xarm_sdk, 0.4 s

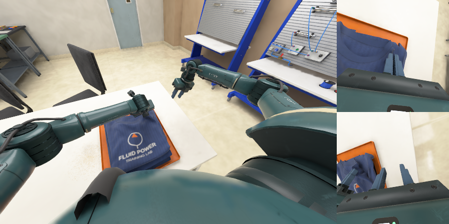R 575 -313 151, 24 27 -93, 0 -96 -28, 38. L 577 -102 107, 58 -12 -81, 1 -99 15, 4. Base. Camera 102 -34 581, 62 -30 -72, -43 -90 0
right.set_servo_cartesian([574.6, -313.0, 150.9, -163.2, -13.5, -3.9])
right.set_gripper_position(293)
left.set_servo_cartesian([577.3, -102.2, 107.1, 169.2, -34.7, 7.1])
left.set_gripper_position(28)
base.move(0.0, 0.0, 0.0)

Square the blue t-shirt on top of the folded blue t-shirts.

left.set_servo_cartesian([559.0, -89.5, 125.2, 165.2, -37.7, 10.3])
left.set_gripper_position(9)
